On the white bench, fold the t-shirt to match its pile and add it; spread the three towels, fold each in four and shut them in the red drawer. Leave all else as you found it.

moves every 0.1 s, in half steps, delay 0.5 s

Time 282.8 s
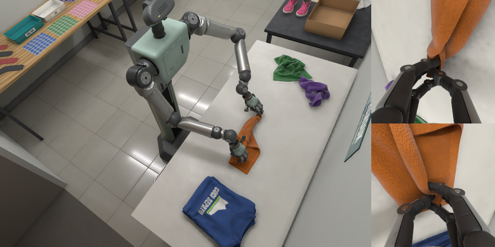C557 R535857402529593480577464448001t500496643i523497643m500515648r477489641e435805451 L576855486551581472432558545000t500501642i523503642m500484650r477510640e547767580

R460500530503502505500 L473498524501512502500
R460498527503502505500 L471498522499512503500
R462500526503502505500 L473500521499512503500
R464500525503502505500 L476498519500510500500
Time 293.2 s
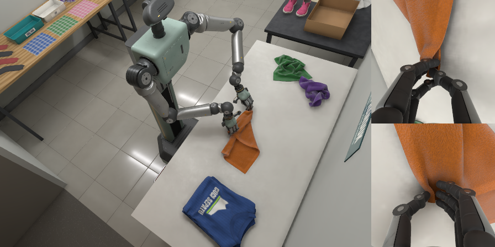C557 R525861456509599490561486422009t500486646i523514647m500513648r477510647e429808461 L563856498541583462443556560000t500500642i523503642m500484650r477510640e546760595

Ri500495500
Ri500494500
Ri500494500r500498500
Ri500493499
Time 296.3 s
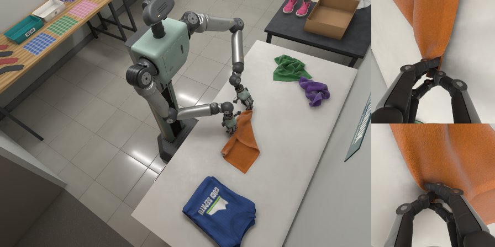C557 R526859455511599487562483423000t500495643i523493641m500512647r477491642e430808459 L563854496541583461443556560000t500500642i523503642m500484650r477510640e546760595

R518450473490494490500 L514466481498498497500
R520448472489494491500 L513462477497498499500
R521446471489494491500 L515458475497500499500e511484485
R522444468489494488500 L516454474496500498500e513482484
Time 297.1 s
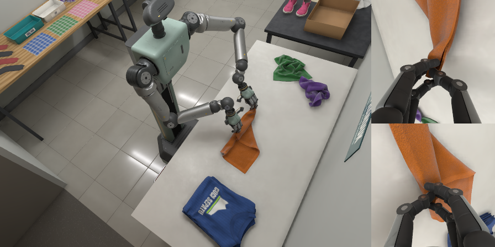C557 R534840445524594476565466432000t500495642i523492641m500512648r477491642e433804447 L569841489543580459443559556000t500500642i523503642m500484650r477510640e549756592

R533434456492496488500 L528434459494498492500
R533434456490496490500 L528430456493498493500e513480469
R533434453490498490500 L527428455493498493500e513478467
R532434451490498490500 L530426455493498493500e512480465
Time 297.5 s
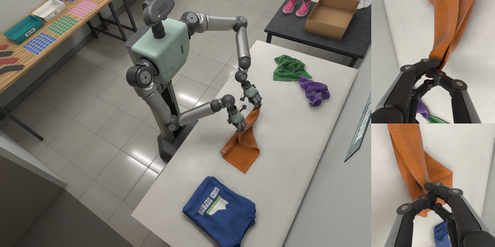C557 R541826437533589469564455438000t500496642i523492641m500513648r477490641e436801442 L574829482546577456444564553000t500500642i523503642m500484651r477510640e551754589

R533434453490496490500 L532426454493498493500e513478462
R533434456490496490500 L530426455493498493500
R531434457489496488500 L528426456493496493500
R528432456489496488500 L528424459493496493500
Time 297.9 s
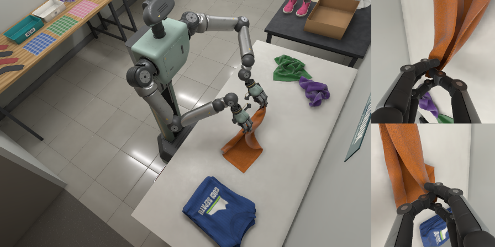C557 R549812427541584464562446443000t500496642i523492641m500513648r477490641e442797437 L581814473551572453447569549000t500500642i523503642m500483651r477510640e553750583

R526436460490496490500 L526428460494498492500
R526436463490498490500 L526430463494498492500
R523438467490498490500t500513492m500480492 L522434465493496493500e506476467
R521438466490496490500t500511494 L520436469494496495500
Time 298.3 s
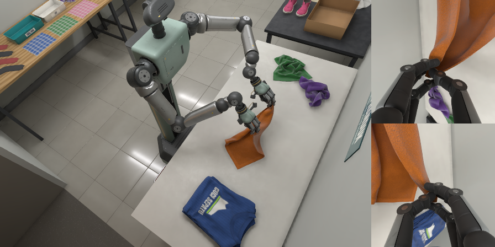C557 R557798417548578460559437449000t500496642i523492641m500513648r477490641e448792434 L588798463555567450450574544000t500500642i523503642m500483651r477510640e556745576

R520440469492496491500i500499500 L520438472495496493500
R518444473493498490500 L518442473497496492500
R516444474493498490500m500481492 L518444473497496492500
R515446475492498491500t500510494i500499500 L516444474497496495500
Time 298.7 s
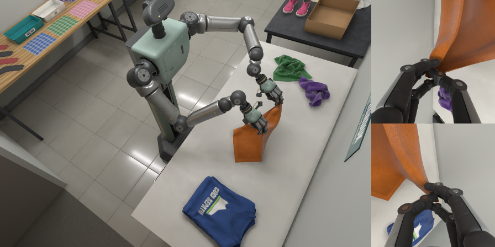C557 R563784408555571455555429455000t500502639i523492641m500512648r477489641e452787431 L594784455559561448453579539000t500500641i523503642m500483651r477510640e557741569

R514450478492498491500 L514450478497496495500
R513452479493498490500i500498500 L513452479497496495500e501476473
R509454482494498492500m500481492 L512454482497498495500
R509456484494498492500 L510454483497498495500
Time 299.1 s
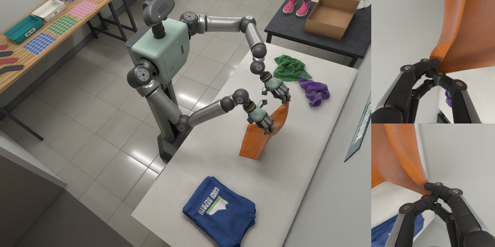C557 R567773402560565453551424460000t500502639i523492641m500512649r477489641e456782429 L598773450563558448455582536000t500500641i523503642m500483651r477510640e558736562

R509460484495498493500t500511493i500499499m500481492 L510460486498496497500
R509462484495498493500 L510462486498496497500
R507466488494498495500 L508466487498498497500
R505468489494498495500 L507470488498498497500
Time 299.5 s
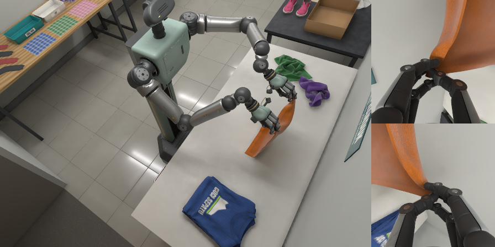C557 R571761397565558451547419465000t500502640i523491642m500512648r477489641e459778427 L603761444567554448457584532000t500500641i523503642m500483651r477510640e558731557

R503472491497498495500 L504472492498498497500
R499484496 L501480497
hold
hold
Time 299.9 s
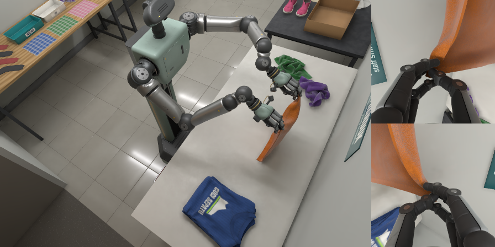C557 R574753394568553449544415469000t500502640i523490641m500512649r477489641e461775425 L605753441569551449458586530000t500500641i523503642m500483651r477510640e558729553

hold
hold
L497498499
hold
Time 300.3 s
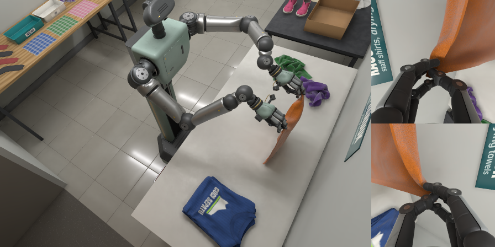C557 R575750392569551449542414471000t500502640i523490641m500512649r477489641e462774425 L606749440570550449459587529000t500500641i523503642m500483651r477510640e557727552

hold
hold
hold
hold
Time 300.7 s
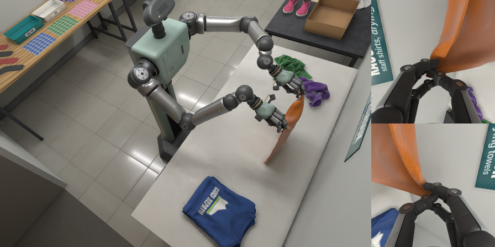C557 R575750392569551449542414471000t500502640i523490641m500512649r477489641e462774425 L607749440570550449459587529000t500500641i523503642m500483651r477510640e557727552

hold
hold
hold
hold
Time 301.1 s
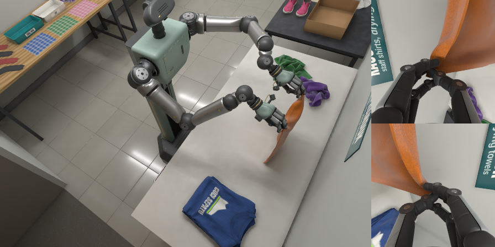C557 R575750392569551449542414471000t500502640i523490641m500512649r477489641e462774425 L607749440570550449459587529000t500500641i523503642m500483651r477510640e557727552

hold
hold
hold
hold
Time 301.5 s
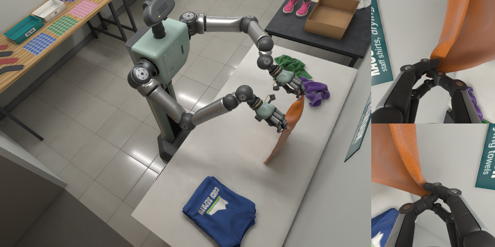C557 R575750392569551449542414471000t500502640i523490641m500512649r477489641e462774425 L607749440570550449459587529000t500500641i523503642m500483651r477510640e557727552

hold
hold
hold
hold
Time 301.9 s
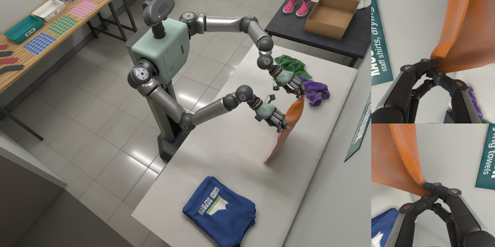C557 R575750392569551449542414471000t500502640i523490641m500512649r477489641e462774425 L607749440570550449459587529000t500500641i523503642m500483651r477510640e557727552

hold
hold
hold
hold
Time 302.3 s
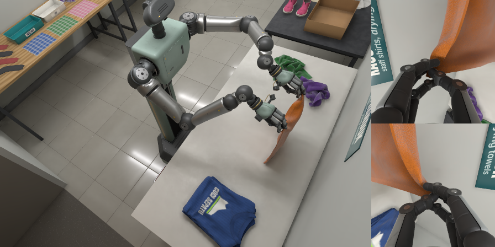C557 R575750392569551449542414471000t500502640i523490641m500512649r477489641e462774425 L607749440570550449459587529000t500500641i523503642m500483651r477510640e557727552

hold
hold
hold
hold
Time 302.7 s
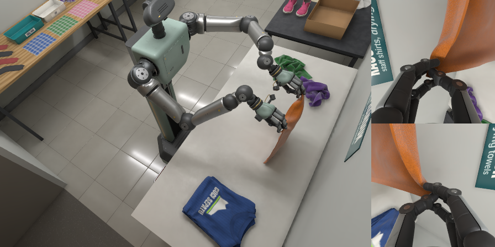C557 R575750392569551449542414471000t500502640i523490641m500512649r477489641e462774425 L607749440570550449459587529000t500500641i523503642m500483651r477510640e557727552

hold
hold
hold
hold
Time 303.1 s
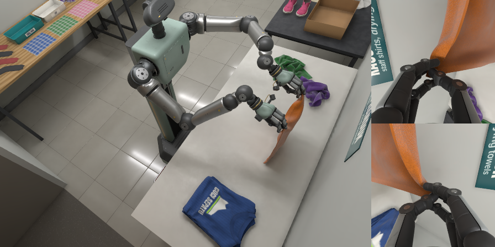C557 R575750392569551449542414471000t500502640i523490641m500512649r477489641e462774425 L607749440570550449459587529000t500500641i523503642m500483651r477510640e557727552

hold
hold
hold
hold
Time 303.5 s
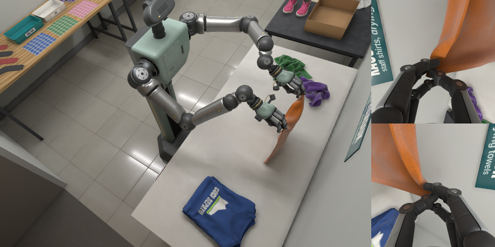C557 R575750392569551449542414471000t500502640i523490641m500512649r477489641e462774425 L607749440570550449459587529000t500500641i523503642m500483651r477510640e557727552

hold
hold
hold
R499490498499500498500 L498490501499500498500
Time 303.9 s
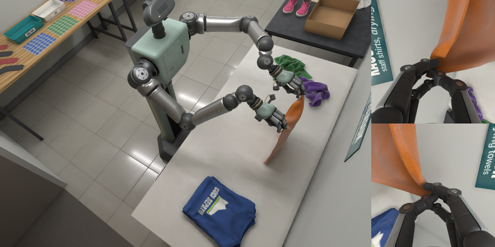C557 R575750392569551449542414471000t500502640i523490641m500512649r477489641e462774425 L607749440570550449459587529000t500500641i523503642m500483651r477510640e557727552

R502482496498500497500 L503482501498500497500
R502474496498500497500 L507476500497500495500
R503470493497500495500 L508472502497498495500
R503470493497500495500 L508470502497498495500e499484498
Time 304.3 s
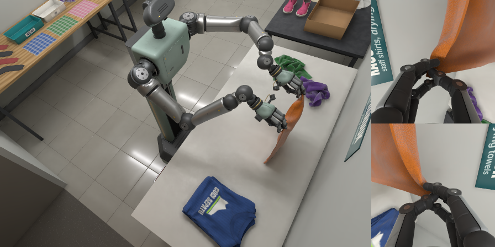C557 R575750392569551449542414471000t500502640i523490641m500512649r477489641e462774425 L607749440570550449459587529000t500500641i523503642m500483651r477510640e557727552

R503472493497500495500 L507470500497500495500
R503474493 L507474500498500497500
R502480496498500497500 L503482501498500497500
R499488498 L500488500
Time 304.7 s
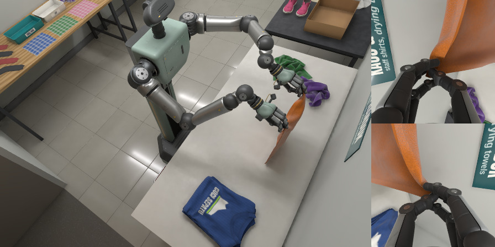C557 R576746391570549449540413472000t500502640i523490641m500512649r477489641e463772424 L608746439571547448461588527000t500500641i523503642m500483651r477510640e558726552

R497496499 L498494501
hold
hold
hold
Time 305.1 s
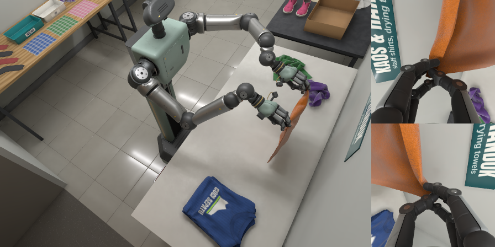C557 R577740390572545448537411474000t500502640i523490641m500512649r477489641e464769424 L610740439573544447464590525000t500499641i523503642m500483651r477510640e558724553

hold
hold
L494498502
hold
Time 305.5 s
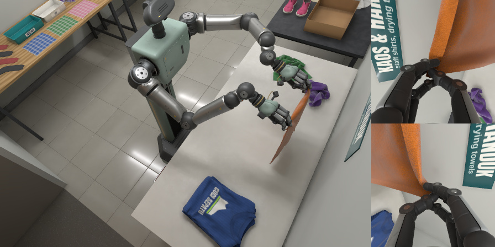C557 R577740389572545447537411474000t500502640i523490641m500512649r477489641e464769424 L611739439573543447464590525000t500499641i523503642m500483651r477510640e558723553

hold
hold
hold
hold
